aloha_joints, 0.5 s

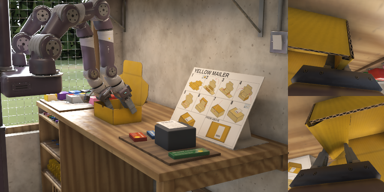R joints -16 39 29 106 12 -26 4, 483 -92 915, 51 5 -86, 0 100 5, 50. L joints -13 35 49 89 17 -21 -4, 472 118 871, 46 0 -89, -1 100 0, 14. Torso joints 801. Base. Camera -376 -1799 1316, 47 86 -17, 88 -48 0
[-0.227, 0.614, 0.855, 1.562, 0.300, -0.370, -0.073, 0.15, -0.273, 0.682, 0.514, 1.853, 0.213, -0.449, 0.065, 0.54, 0.801, 0.000, 0.000, 0.000]

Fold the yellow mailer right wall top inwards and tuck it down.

[-0.229, 0.645, 0.865, 1.536, 0.293, -0.396, -0.063, 0.13, -0.286, 0.768, 0.516, 1.802, 0.315, -0.482, -0.040, 0.44, 0.800, 0.000, 0.000, 0.000]
